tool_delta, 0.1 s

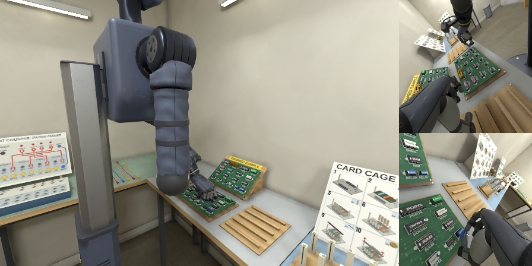R 30 452 741, 0 100 1, 88 0 -48, 7, tips 18 31 107, 18 61 109, 7 45 63, -10 43 56, -22 42 51. L -68 411 1054, 1 100 0, -62 1 79, 32, tips 16 -15 108, 16 -79 109, 6 -44 74, -10 -40 66, -21 -39 59. Base. Camera 506, 0 18 98, 100 0 0

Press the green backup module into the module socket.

R510487509500500536493t500506497i501492496m500500500r500499500l501500501 L503552501500500499501t500501500i500500500m500500500r500500500l500500500 B500500500
